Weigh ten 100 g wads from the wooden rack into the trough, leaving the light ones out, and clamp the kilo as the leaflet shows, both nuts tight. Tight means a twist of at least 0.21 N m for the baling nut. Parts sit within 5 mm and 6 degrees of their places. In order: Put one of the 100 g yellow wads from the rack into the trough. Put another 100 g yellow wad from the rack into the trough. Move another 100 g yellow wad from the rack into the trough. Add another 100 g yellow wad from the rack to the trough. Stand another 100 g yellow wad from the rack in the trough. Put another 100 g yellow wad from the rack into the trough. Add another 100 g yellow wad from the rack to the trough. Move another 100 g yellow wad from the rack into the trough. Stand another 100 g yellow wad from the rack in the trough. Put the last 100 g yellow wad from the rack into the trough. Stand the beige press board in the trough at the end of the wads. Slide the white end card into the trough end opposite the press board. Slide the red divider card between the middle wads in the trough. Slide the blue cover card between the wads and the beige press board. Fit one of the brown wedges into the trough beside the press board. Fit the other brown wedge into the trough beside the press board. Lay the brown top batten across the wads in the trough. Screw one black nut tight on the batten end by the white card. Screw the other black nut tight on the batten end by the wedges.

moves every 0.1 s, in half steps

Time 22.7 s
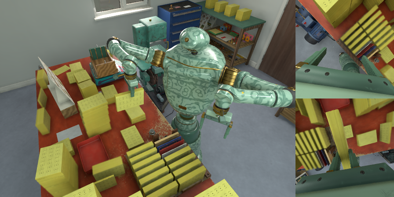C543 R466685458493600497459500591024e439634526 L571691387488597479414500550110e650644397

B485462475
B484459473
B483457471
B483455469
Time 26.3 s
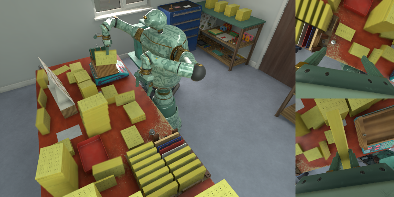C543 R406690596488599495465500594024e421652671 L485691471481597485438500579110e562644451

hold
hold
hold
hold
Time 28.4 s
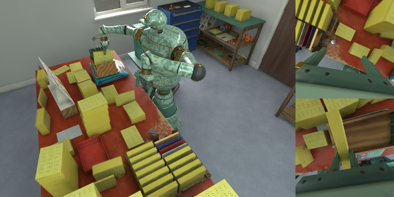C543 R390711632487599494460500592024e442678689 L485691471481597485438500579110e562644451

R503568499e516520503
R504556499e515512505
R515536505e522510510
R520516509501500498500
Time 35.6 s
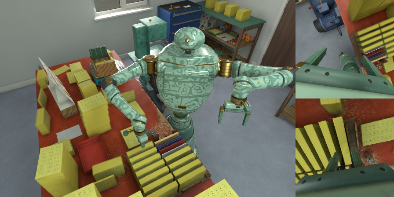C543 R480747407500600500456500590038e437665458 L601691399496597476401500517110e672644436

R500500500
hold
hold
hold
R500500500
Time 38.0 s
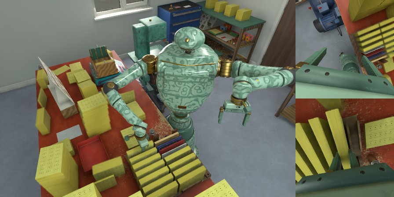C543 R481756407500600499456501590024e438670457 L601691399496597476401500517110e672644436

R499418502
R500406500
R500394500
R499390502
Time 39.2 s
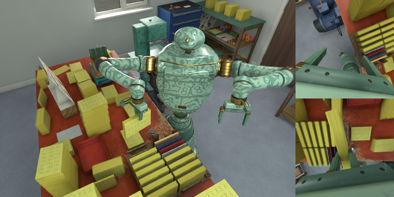C543 R480698420497600495439502579024e430641475 L601691399496597476401500517110e672644436

R496418547501480504500
R498448531501488503500
hold
hold
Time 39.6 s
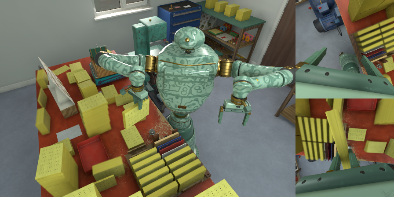C543 R479685428495600494430501572024e429636481 L602690399496597476401500517110e672644436

hold
hold
B495497494
B486493483
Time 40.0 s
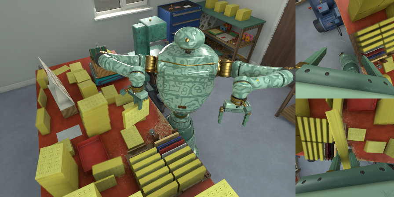C543 R479685429494600495431500572024e429636482 L601691399495597476402500518110e671644436

B476488470
B468484460
B461481452
B456479446
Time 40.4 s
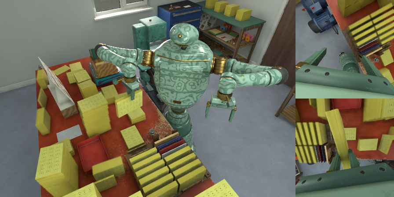C543 R468685449494600495438500578024e423636511 L587690408493597477404500527110e658644438

B454478443
B455479443
B457480447
B462481453
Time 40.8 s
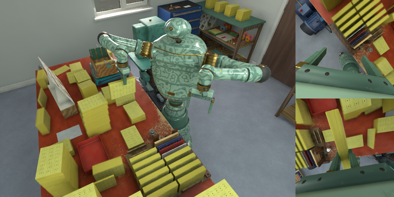C543 R453685486494600496452501588024e420636555 L564690426490597478409500542110e640644443

B469484462
B478489472
B488494485
B495496492
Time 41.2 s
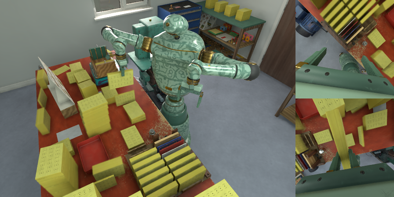C543 R448685511493600496462501592024e421636577 L551690439488597479414500552110e631644447

B498492489
B496483480
B493475469
B490468460
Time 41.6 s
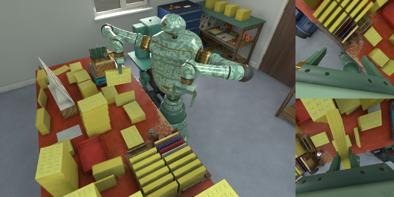C543 R441685521493600497467500594024e418636590 L540691444486597481418500557110e619644448

B489462453
B487459448
B486458446
B487457446
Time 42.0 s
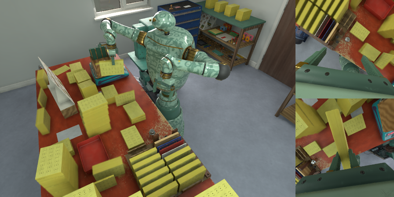C543 R425685553493600498482500598024e413636624 L511691461483597483427500569110e590644453

B488459449
B489464454
B490470462
B493477471
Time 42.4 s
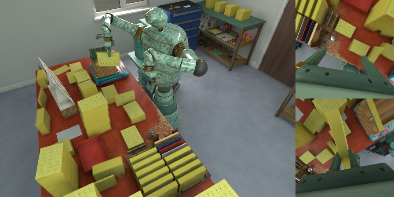C543 R415685584492600499496501600024e413636656 L487690481481597485437500578110e565644462

B496485482
B498494492
hold
hold
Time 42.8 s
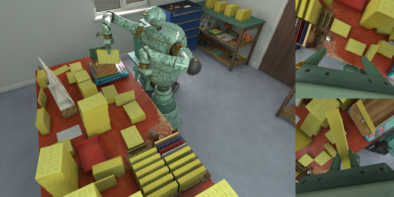C543 R413685591492600499499501600024e413636663 L482691486481597486440500580110e559644464

hold
hold
hold
hold
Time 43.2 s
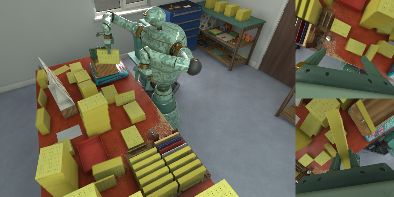C543 R413685591492600499499500600024e413636663 L482690486481597486440500580110e559644464

R499500502500498500500
R486506523499486502500
R472512545500472506500
R465514553500466506500
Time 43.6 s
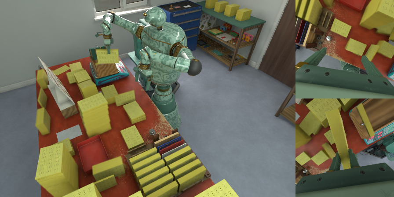C543 R411686594491600499492500600024e414640668 L483691485481597486440500580110e559644464

R465514553500464506500
R465514551500464506500
R468512548500468506500
R481508531501480504500
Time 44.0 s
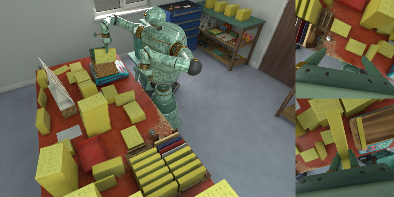C543 R403690606487599495463500593024e418649680 L483691485481597486440500580110e559644464

hold
hold
hold
R481504542
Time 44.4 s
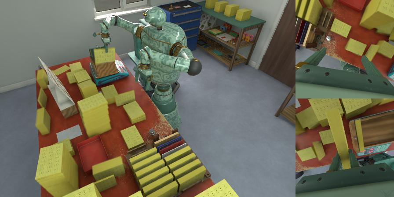C543 R402690608486599495460499592024e419650681 L483691485481597486440500580110e559644464

R462510584
R456512603
R457512601
R461520588500500500500
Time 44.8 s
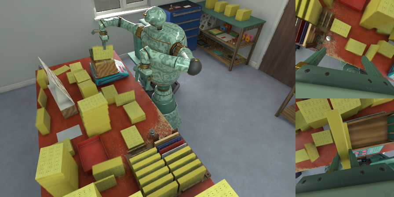C543 R393693628487599494460500592024e428660694 L483690486481597486440500580110e559644464

R466532573
R478558545
R489580519
R496590505
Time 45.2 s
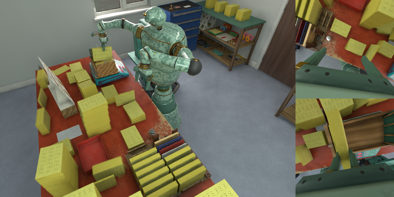C543 R388703638487599494460500592024e435666699 L483690486481597486440500580110e559644464

R500590500e511516504
R503578499e509516505
R504558499
R513534505
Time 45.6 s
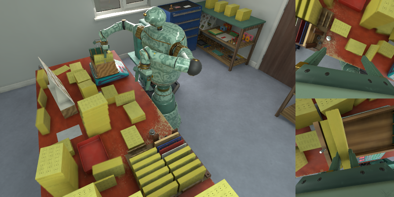C543 R388722638487599495460499592024e437669700 L483690486481597486440500580110e559644464

R521514507501500498500
R508508503504500489500
R491510497509500480500
R486518493509500480500
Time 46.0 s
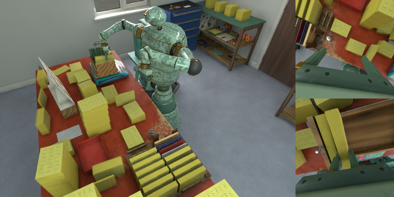C543 R389725639494600498460500592024e434667699 L483690486481597486440500580110e559644464

R489522494506500483500
R493524495493500485500
R495526496482500485500
R499526497484500492500
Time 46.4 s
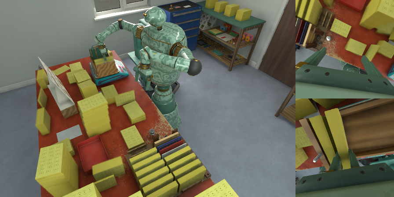C543 R387731637507600494460508591024e430665695 L483691485481597486440500580110e559644464

R499520497
R501510498
R503502499500500500509
hold
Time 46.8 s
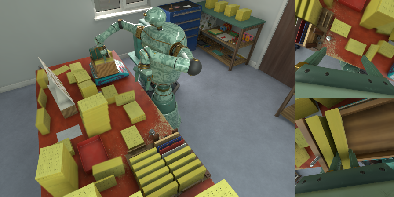C543 R387734637508599491460512591024e430666695 L483691485481597486440500580110e559644464

hold
hold
R499494502
R499468504
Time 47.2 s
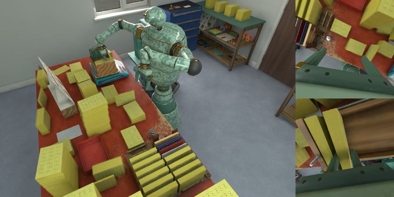C543 R387733637508599491460512591033e430666695 L483691485481597486440500580110e559644464

R499440502
R508426482506500506500
R517424457514502513500
R528438438514506515500
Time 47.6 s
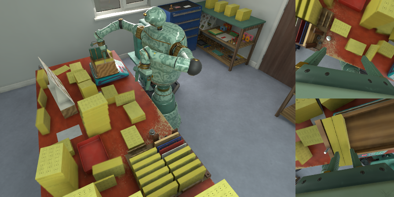C543 R388721635504600494460508591033e429664695 L483690486481597486440500580110e559644464

R534458431508512513500
R539476429502518513500e469474466
R543488426497520514500e468468464 Le499498502
R545494425495522513500
